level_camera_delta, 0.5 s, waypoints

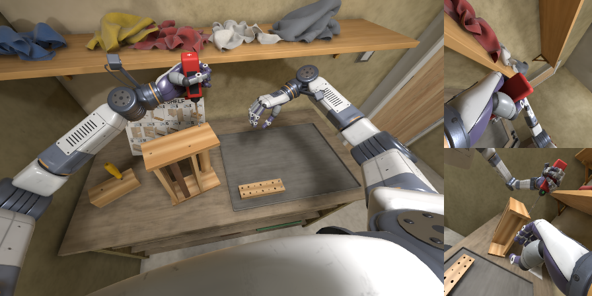R 144 425 446, -33 90 -29, -90 -39 -20, 30, tips 15 24 124, 21 69 125, 4 69 126, -12 70 122, -28 72 109. L -37 210 408, 98 -12 -18, -17 9 -98, 0, tips 20 -41 119, 21 -54 120, 6 -43 118, -11 -42 111, -28 -61 110. Base. Head -14 52. Camera 737, 0 79 61, 100 0 0

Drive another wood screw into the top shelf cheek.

R500501500500500500501t500500500i500500500m500500500r500500500l500500500 L502502501500500500500t501462475i499520492m500502499r500502499l505504499 B500500500 E501500
